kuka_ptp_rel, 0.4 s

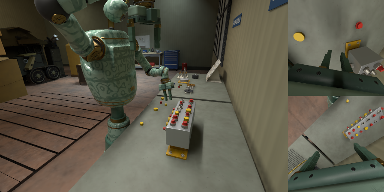R joints 142 59 -114 103 -110 131 -161, 382 -332 1383, 0 0 -100, 42 91 0, 110. L joints 17 41 -41 124 68 -98 -27, 358 163 987, 26 -25 -93, 90 -29 33, 29. Torso joints 494. Base. Camera 588 -859 1395, -36 87 -34, 93 37 -4

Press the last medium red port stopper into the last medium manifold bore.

L: PTP_REL {A1 -3.53, A2 14.46, A3 5.47, A4 -2.77, A5 15.54, A6 4.98, A7 -8.35}
